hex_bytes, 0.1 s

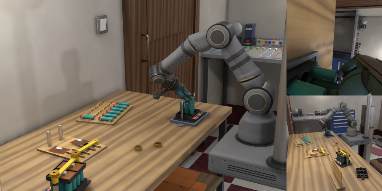R 196 507 1494, 67 72 -18, 27 -2 96, 6, tips 13 26 104, 13 52 106, 5 38 53. Base. Camera 573, -1 30 95, 100 3 0

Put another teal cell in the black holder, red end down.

80A80A80A800800800FFF800800800800800800800800800800800800
